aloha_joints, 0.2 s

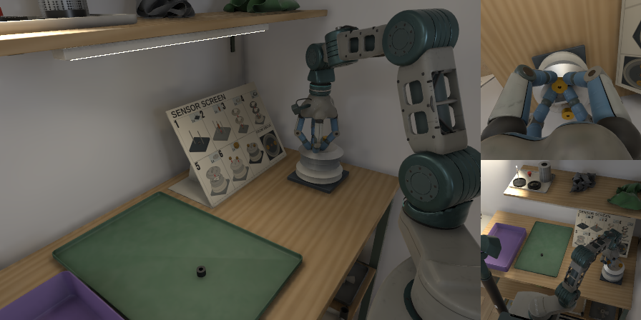R joints 63 -33 18 93 0 69 30, 482 -342 132, 0 0 -100, 51 -86 0, 21, tips 0 -21 156, 18 0 156, 0 18 156, -21 0 156. Torso joints 592. Base. Camera 119 498 532, 55 -71 -45, -80 -60 -3
[1.092, -0.577, 0.306, 1.629, -0.001, 1.202, 0.524, 0.13, 0.000, -0.021, 0.156, 0.018, 0.000, 0.156, 0.000, 0.018, 0.156, -0.021, 0.000, 0.156, 0.592, 0.000, 0.000, 0.000]

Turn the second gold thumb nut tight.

[1.067, -0.543, 0.284, 1.656, 0.006, 1.197, 1.032, 0.04, 0.000, 0.004, 0.141, -0.018, 0.000, 0.129, 0.000, -0.017, 0.130, 0.017, 0.000, 0.129, 0.593, 0.000, 0.000, 0.000]
